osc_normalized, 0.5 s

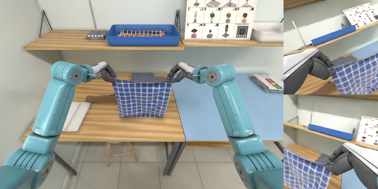R 604 -131 1108, 23 53 -82, 96 1 28, 0, tips 16 41 122, 20 54 124, 4 53 123. L 604 132 1108, 25 -43 -87, -96 -1 -28, 0, tips 15 -43 123, 21 -54 125, 4 -53 124. Base. Head 0 43. Camera 123 0 1462, 73 0 -68, 0 -100 0

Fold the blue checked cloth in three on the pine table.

[-0.200, 0.002, -0.111, 0.001, 0.035, -0.003, 1.00, 0.000, 0.000, 0.000, 0.000, 0.000, 0.000, 0.000, 0.000, 0.000, -0.197, 0.000, -0.114, 0.000, 0.030, 0.002, 1.00, 0.000, 0.000, 0.000, 0.000, 0.000, 0.000, 0.000, 0.000, 0.000, 0.000, 0.000, 0.000, 0.000, 0.000]
